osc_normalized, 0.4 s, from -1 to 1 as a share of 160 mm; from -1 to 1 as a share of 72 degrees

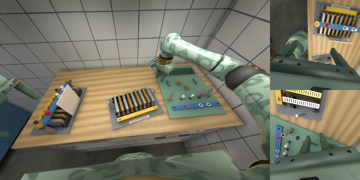R 539 -200 114, -1 1 -100, 80 60 -1, 30. L 301 343 248, 1 0 -100, 98 -18 1, 110. Base. Camera 152 -7 517, 61 -6 -79, -10 -100 0

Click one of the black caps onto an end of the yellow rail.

[0.347, -0.292, -0.319, 0.001, -0.002, 0.086, 0.46, 0.000, 0.000, 0.000, 0.000, 0.000, 0.000, -1.00, 0.000, 0.000, 0.000]
